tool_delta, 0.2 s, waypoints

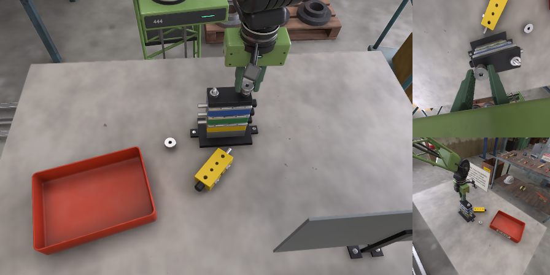R 100 471 420, 0 100 0, -100 0 -6, 27. Base. Camera 638, 3 85 53, 100 -3 0

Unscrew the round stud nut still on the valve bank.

R500500501500500492491 B500500500
